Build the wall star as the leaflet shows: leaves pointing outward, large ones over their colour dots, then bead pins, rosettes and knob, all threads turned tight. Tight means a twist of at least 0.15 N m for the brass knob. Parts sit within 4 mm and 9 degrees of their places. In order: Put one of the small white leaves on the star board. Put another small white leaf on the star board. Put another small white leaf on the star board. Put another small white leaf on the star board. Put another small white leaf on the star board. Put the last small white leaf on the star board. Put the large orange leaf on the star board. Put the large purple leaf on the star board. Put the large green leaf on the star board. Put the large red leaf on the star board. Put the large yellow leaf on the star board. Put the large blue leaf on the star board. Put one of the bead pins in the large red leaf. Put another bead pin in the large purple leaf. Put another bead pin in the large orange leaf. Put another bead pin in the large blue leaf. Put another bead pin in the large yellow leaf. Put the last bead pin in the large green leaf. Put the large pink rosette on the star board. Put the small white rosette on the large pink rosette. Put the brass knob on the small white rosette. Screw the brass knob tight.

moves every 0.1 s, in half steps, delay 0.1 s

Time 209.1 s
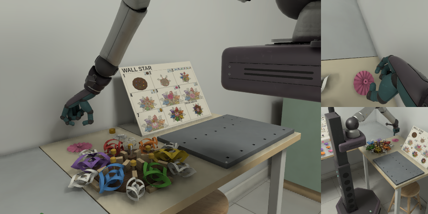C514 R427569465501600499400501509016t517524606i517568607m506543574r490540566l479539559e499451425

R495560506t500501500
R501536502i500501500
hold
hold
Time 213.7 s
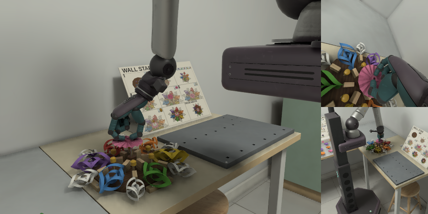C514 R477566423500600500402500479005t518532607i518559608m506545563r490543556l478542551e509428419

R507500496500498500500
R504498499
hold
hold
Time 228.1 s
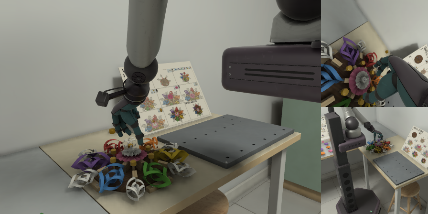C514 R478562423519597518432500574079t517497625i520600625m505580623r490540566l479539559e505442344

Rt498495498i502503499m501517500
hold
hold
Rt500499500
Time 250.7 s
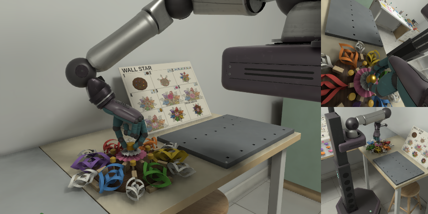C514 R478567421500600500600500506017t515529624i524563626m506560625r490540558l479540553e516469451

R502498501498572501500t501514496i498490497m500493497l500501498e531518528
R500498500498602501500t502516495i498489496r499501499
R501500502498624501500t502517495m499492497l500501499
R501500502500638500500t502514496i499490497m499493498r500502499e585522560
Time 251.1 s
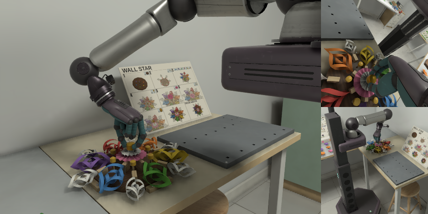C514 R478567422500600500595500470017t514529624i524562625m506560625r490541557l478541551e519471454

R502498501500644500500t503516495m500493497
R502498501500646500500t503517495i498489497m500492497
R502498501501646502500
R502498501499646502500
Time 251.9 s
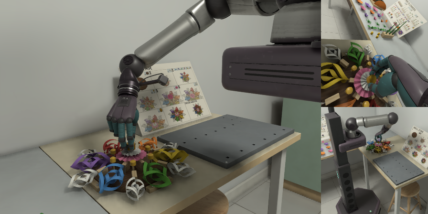C514 R477567422500600501474501403016t514529624i524562626m506559625r490543556l478542551e550468470

R506500498498646501500
R505500496500646500500
R505500496501646502500t504518494i498490496m500494497e350344384
R504498499501648502500
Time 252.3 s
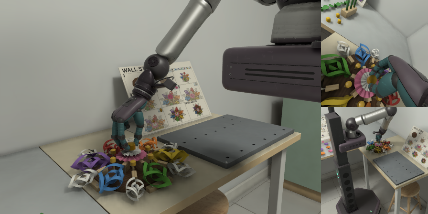C514 R477568421502600499409501458016t512527624i523559625m506559625r490543556l478542551e544444462

R505498503502648501500t507520494i499493497m500495498
R506498505506648500500e354454368
R507498502506648498500
R507498502508646498500t509521494
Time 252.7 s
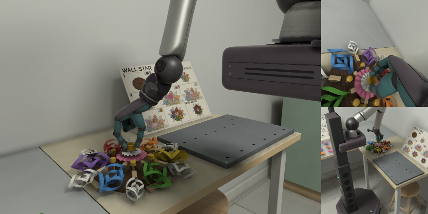C514 R477568422500600497403500525017t511527624i524559624m506559625r490543556l478542551e527435447

R508498498505646496500e408508400
R505498496503646497500e426518422
R505500496503646497500
R505500494501646498500
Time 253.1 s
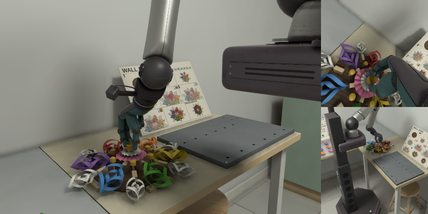C514 R478568423499600499449500586017t513528624i524560625m506559625r490543556l478542551e512435433

R504500493501646498500
R502500493499648498500
R502500493499648498500t507520494i498491497m500495498
R500500494498648499500
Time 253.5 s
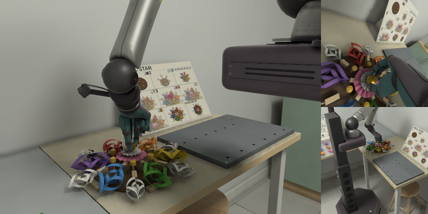C514 R478568422499600500534500594017t514529624i524561625m506560625r490543556l478542551e505442429

R501500496498646499500
R499500496498646499500
R499500496498646501500i498489496
R499500498498646501500
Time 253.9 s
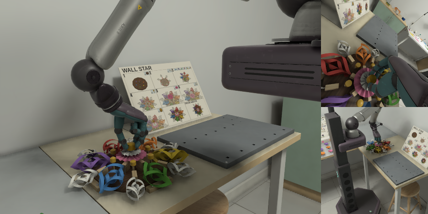C514 R478568422500600500586500552017t515529624i524562625m506560625r490543556l478542551e505448432

R499500498498644501500
R500500500498638501500
R500500500498616501500
R501500502498590501500t503514496i499491497m500496499e543520552
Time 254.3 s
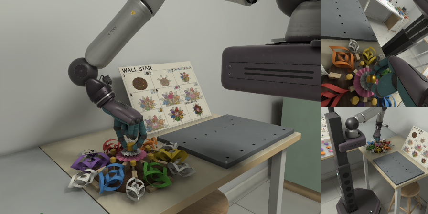C514 R478568421500600500598500479017t516529624i523562625m506560625r490543556l478542551e509454441

R501500502500556500500t501505499i500497499m500499500
R501500502500530500500t500499500i500501500m500501500
Rt500497500i499503500m500503500
Rt501495500i499505500m500505500
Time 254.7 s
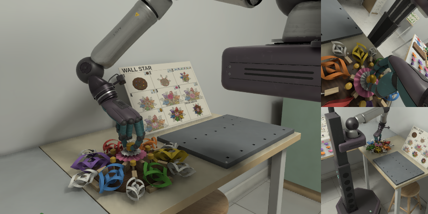C514 R478568422500600500587500450020t515528624i524564625m506561625r490543556l478542551e514456447

Rt500493500i500507500m500511500r500500503l501498502
Rt500496500r500499504l501498505
R504498499t499499500m500505500r500498507l500499504
Rr499499504l500499503
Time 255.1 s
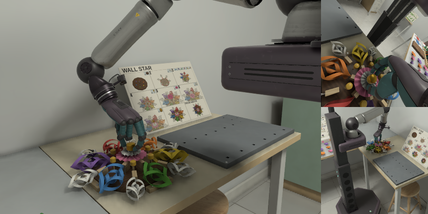C514 R478568422500600500586500449034t516522624i524571625m506572625r490542559l479540554e515457447

Rm500499500r499501503
Rr500500502l500500502
Rr500500502l500500502
R502498499500496500500
R502498499500482500500r500499501l501500502
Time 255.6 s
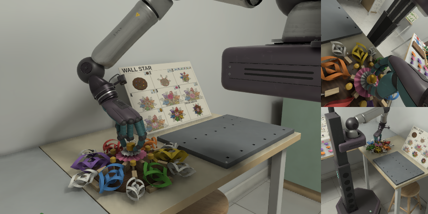C514 R478568422500600500586500449033t515523624i524571625m506571625r490541564l478539558e515457447

R502498499500460500500r500499501
R504500499500426500500
R504498499500394500500r500500501
R504498499500368500500r500500501
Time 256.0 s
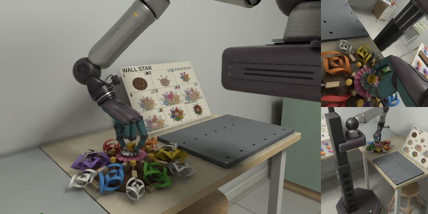C514 R478568422500600500596500471033t515523624i524571625m506571625r490540565l479539559e513456445

R502498499500354500500
R502498501500348500500
R502498501502346499500
R502496501502344499500
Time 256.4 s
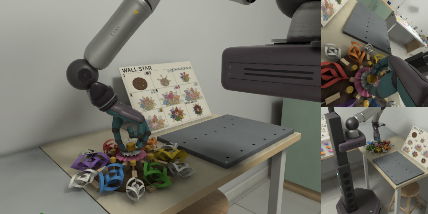C514 R478568422500600499590501545033t515523624i524571625m506571625r490540566l479539559e507453437

R502496499502344499500
R504496499500344500500
R504498499500344500500
R504498499500344500500
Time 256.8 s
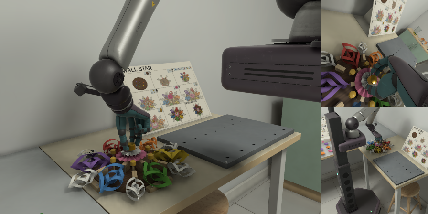C514 R478568422500600500528500596033t515523624i524571625m506571625r490540566l479539559e506444431

R503498497500344500500e533454511
R505498496500344500500
R507498496500344500500
R509500495498346501500e574480572
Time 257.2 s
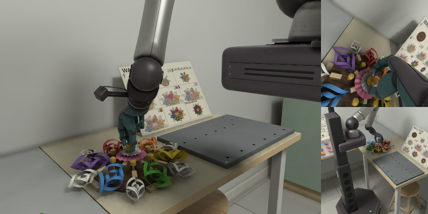C514 R477568423500600500448500585033t515523624i524571625m506571625r490540566l479539559e510436431

R508498493498346501500e595490593
R509500495498344501500
R510498497498344501500
R511500501500348500500
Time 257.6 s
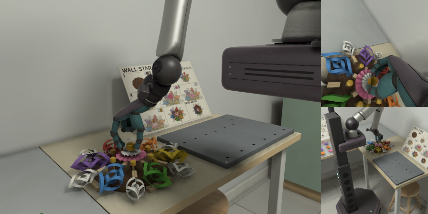C514 R477568421500600500402500519033t515523624i524571625m506571625r490540566l479539559e522434443

R512500505500352500500
R510500514502354501500e676650635
R508498519503352503500e640676606
R504494520501350504500e578668564
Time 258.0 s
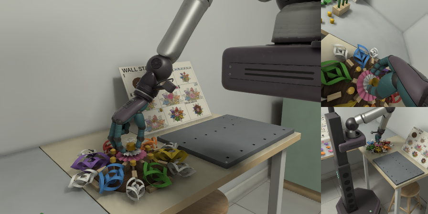C514 R478568420502600501418502443033t515523624i524571625m506571625r490540566l479539559e544445463

R502494512497346503500e511638528
R502494506496346501500e449604498
R501496502496344499500
R502496499497344497500
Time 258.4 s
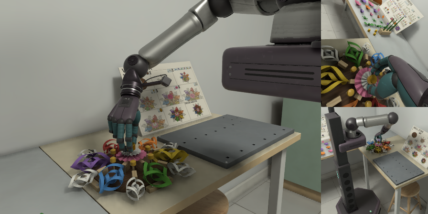C514 R478568422499600502485502401033t515523624i524571625m506571625r490540566l479539559e552467470

R502496499499344496500e374534448
R501496498499344496500
R501496498499346496500
R501496498499348496500
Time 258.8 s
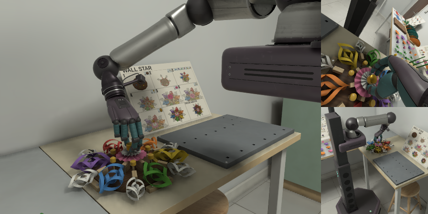C514 R478568422498600500571501429033t515523624i524571625m506571625r490540566l479539559e530473461

R502496499501352498500t500503500i500497500m500496500
R502496499501372498500t500504500i500495500m500495500e432484447
R504496501501400498500t500504500m500495500
R504498501501436498500t500503500i500495500m500495500
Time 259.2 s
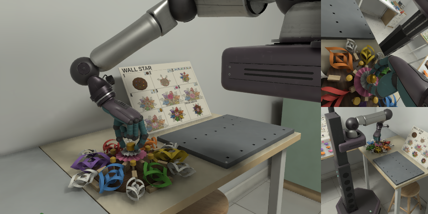C514 R478568422499600499600501493026t515526624i524567625m506566625r490540566l479539559e518471453

Rt500503500i500495500m500495500
R502498499t500503500i500495500m500495500
R502498499t500499500i500495500m500494500
Rt500505499i499497499m500497499
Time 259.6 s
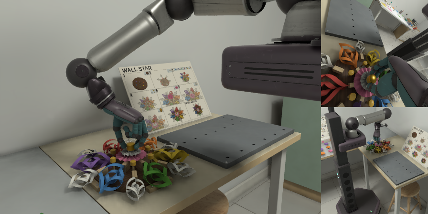C514 R478568422500600500600500507020t515527624i524563626m506562626r490540566l479539559e516470451

Rt501513497i499494498m500494497r500500497l500500498
Rt502520494i498492497m499492495
R502498499500514500500t502519494i499491497m499491495r500500497l501500497
R502498499500532500500t502520494i498489497m499489496r500500497
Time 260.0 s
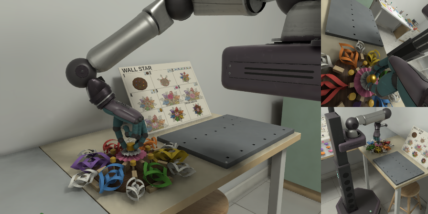C514 R478568422500600500600500507017t515530624i524563625m506561625r490540563l479539557e516470451

R502498499500564500500t501514496i499491497m500492497l501501498
R502498499500596500500t501513497r500500497l500500498e544522537
R502498501501622502500m500493497r500500497l500500498
R502498501501636502500i499492498l500500498
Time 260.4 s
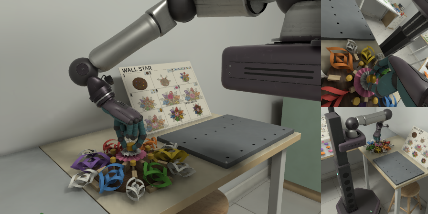C514 R478568421500600500596500474018t515529624i524562625m506561625r490540561l479540555e519471453

R502498501498642501500t501516496i498492498m500492497r500501497l500501498
R502498501498646501500t502518494i498491497m500491496l500501498e606510562
R502500501498646501500t503521494i498490497l500501498
R502500501498648501500r500501499
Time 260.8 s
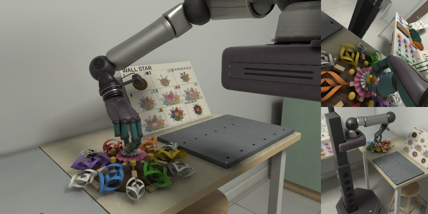C514 R478568422500600501553501415017t514529624i524562625m506561625r490541557l478541552e532473462

R502500501498646501500m499490496l500501499
R504498501498648501500r499501499
R504500501499646502500
R504500499501648502500
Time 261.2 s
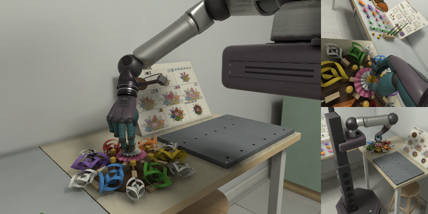C514 R477568422501600501468501405017t515529624i524562626m506561625r490542556l478542551e553467470

R505500496501646502500
R505500494498646501500
R505500494499646502500e358342388
R503498497499646502500
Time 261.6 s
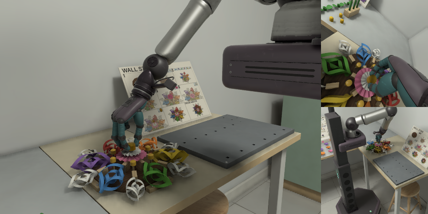C514 R478568422502600500416501446017t514528625i524561625m506560625r490542556l478542551e550451467

R502498501503648503500t506522493i499492497m500493497r500501499
R505498503506648500500
R505500503506648500500
R505500503506646498500e388494383
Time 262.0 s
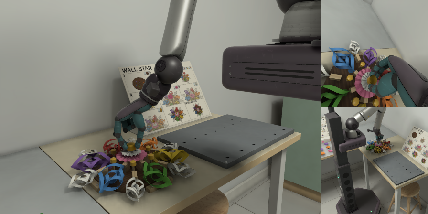C514 R478568422500600498405501531017t513528625i524560625m505560625r490543556l478542551e522434443

R504500501506646498500
R504500499505646496500e425516418
R503500497503646497500
R505500494501646498500
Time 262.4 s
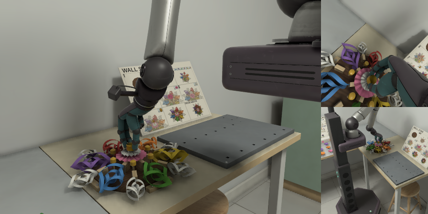C514 R478568422499600499446500584017t513528625i524560625m506560625r490543556l478542551e512434432

R505500494501646498500t507522493
R503500495501646498500
R502500493499646498500
R500500494499646498500
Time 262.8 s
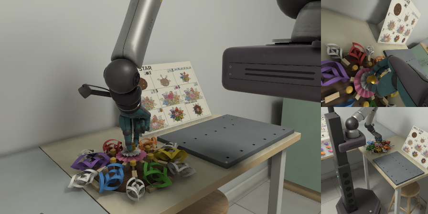C514 R478568422499600500521500598017t515528625i524561625m506560625r490543556l478542551e506440427

R501500496498646499500
R499500496498646499500
R499500498498646499500
R499500498500646500500
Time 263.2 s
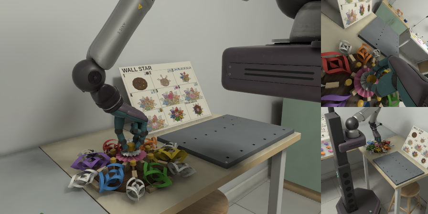C514 R478568422500600500583500555017t516529624i524562625m506560625r490543556l478542551e505447431

R500500500500644500500
R500500500500640500500t502521493i498489496
R500500500498622501500
R501500502498596501500t502518494i498491497m500494497e549532565
